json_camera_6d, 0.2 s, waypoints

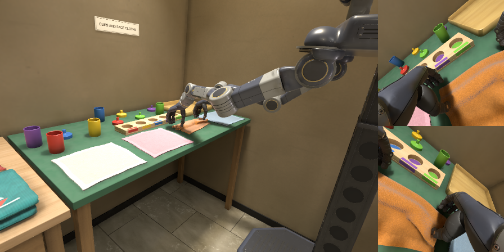R 70 -58 1350, -11 95 30, -77 -27 58, 50, tips 15 14 125, 21 79 125, 4 80 125, -13 80 122, -27 82 109. L -66 -18 1204, -5 93 37, 76 27 -59, 50, tips 15 -15 124, 21 -79 125, 4 -80 125, -13 -80 122, -27 -82 109. Base. Camera 417, 7 -94 -33
{"right": {"position": [0.070, -0.058, 1.350], "rotation": [-0.634, 0.170, -0.754, -0.766, -0.273, 0.582], "gripper": 0.050, "thumb": [0.015, 0.014, 0.125], "index": [0.021, 0.079, 0.125], "middle": [0.004, 0.080, 0.125], "ring": [-0.013, 0.080, 0.122], "little": [-0.027, 0.082, 0.109]}, "left": {"position": [-0.066, -0.018, 1.204], "rotation": [0.645, -0.251, 0.722, 0.763, 0.273, -0.586], "gripper": 0.050, "thumb": [0.015, -0.015, 0.124], "index": [0.021, -0.079, 0.125], "middle": [0.004, -0.080, 0.125], "ring": [-0.013, -0.080, 0.122], "little": [-0.027, -0.082, 0.109]}, "base": [0.000, 0.000, 0.000]}

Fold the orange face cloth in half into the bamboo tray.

{"right": {"position": [0.070, -0.063, 1.348], "rotation": [-0.634, 0.170, -0.754, -0.766, -0.273, 0.582], "gripper": 0.051, "thumb": [0.015, 0.014, 0.124], "index": [0.021, 0.079, 0.125], "middle": [0.004, 0.080, 0.125], "ring": [-0.013, 0.080, 0.122], "little": [-0.027, 0.082, 0.109]}, "left": {"position": [-0.066, -0.023, 1.203], "rotation": [0.645, -0.251, 0.722, 0.763, 0.273, -0.586], "gripper": 0.050, "thumb": [0.015, -0.015, 0.124], "index": [0.021, -0.079, 0.125], "middle": [0.004, -0.080, 0.125], "ring": [-0.013, -0.080, 0.122], "little": [-0.028, -0.082, 0.109]}, "base": [0.000, 0.000, 0.000]}
